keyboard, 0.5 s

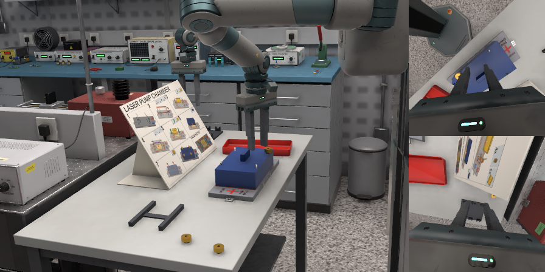R -78 470 1978, 1 100 -1, -95 2 31, 42. L 139 506 1525, 0 100 0, -80 0 -60, 42. Base. Camera 633, -2 29 96, 100 5 0

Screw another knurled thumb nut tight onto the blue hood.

R> a65 f66 w8 e2 L> a56 f16 s101 q44
